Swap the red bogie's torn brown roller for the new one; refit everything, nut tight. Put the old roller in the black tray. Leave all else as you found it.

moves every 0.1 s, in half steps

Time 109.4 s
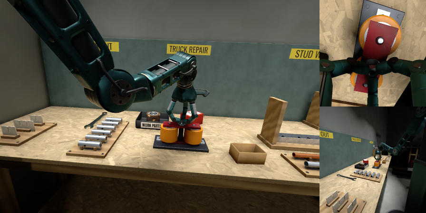C516 R525558396500600500465500406013t500485636i513507636m487508636e473516335

R503494500
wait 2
R503496500t500510493i486492489m514492489
R502498499t500500501i499500500m501500500
Rt500499500i501500500m499500500
Rt500498500i502501500m499501500
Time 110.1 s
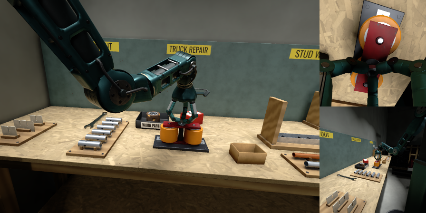C516 R525558396500600500465500406016t500483637i514508636m485508637e473516335

Rt500498499m499501499
R498500501t500497499i502501499m498501499
R490500503500498500500t500494500i506503500m495503500
R479500507500496500500t500496500m495503500
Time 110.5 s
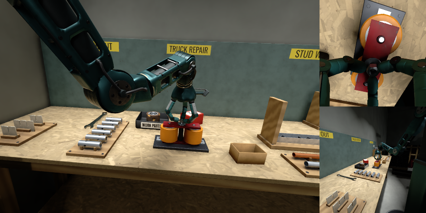C516 R525558396500600500466500406023t500479636i516509636m483510636e472516335

R471500506500494500500t500498501
R473500502500494500500m499501500
R484502484500494500500
R501502470500494500500
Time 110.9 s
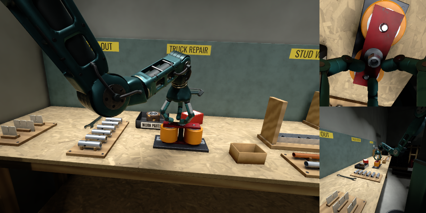C516 R520558395501600500470501405030t500477637i521512636m480512636e469518334

R515500480500494500500
R522500498
R530500499498496501500t500501499
R535500492500496500500
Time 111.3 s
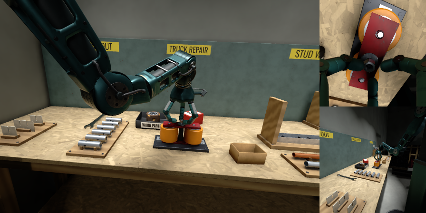C516 R523558394500600500474500404031t500475638i520512636m480512636e472517334

R529502482500496500500t500502498
R522500479500496500500t500503498
R522500495500496500500t500504498
R522500518500494500500
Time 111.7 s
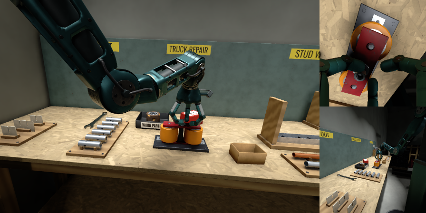C516 R529558392500600500477500403029t500477636i520512636m480512636e475515333

R508500525500494500500t500501500
R490500519500494500500t500499501
R482500520500496500500
R484500528500496500500
